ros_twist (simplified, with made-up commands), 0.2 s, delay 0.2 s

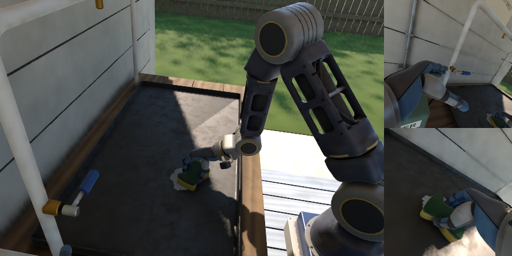R 573 -349 21, 24 23 -94, 91 -39 14, 35, tips 14 13 105, 17 61 106, 3 61 106, -11 63 103. L 634 113 292, 4 -96 -28, -99 0 -15, 81, tips 13 10 103, 18 -89 104, 3 -89 105, -11 -90 102. Camera 522 280 635, 8 -82 -57, -99 -15 7

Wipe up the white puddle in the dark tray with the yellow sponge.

right_twist: {linear: {x: 0.178, y: -0.009, z: -0.004}, angular: {x: 0.00, y: 0.00, z: 0.00}}
right_gripper: {position: 0.020}
right_thumb: {thumb_x: 0.000, thumb_y: 0.000, thumb_z: 0.000}
right_index: {index_x: 0.000, index_y: 0.000, index_z: 0.000}
right_middle: {middle_x: 0.000, middle_y: 0.000, middle_z: 0.000}
right_ring: {ring_x: 0.000, ring_y: 0.000, ring_z: 0.000}
left_twist: {linear: {x: 0.000, y: 0.000, z: 0.000}, angular: {x: 0.00, y: 0.00, z: 0.00}}
left_gripper: {position: 0.081}
left_thumb: {thumb_x: 0.000, thumb_y: 0.000, thumb_z: 0.000}
left_index: {index_x: 0.000, index_y: 0.000, index_z: 0.000}
left_middle: {middle_x: 0.000, middle_y: 0.000, middle_z: 0.000}
left_ring: {ring_x: 0.000, ring_y: 0.000, ring_z: 0.000}
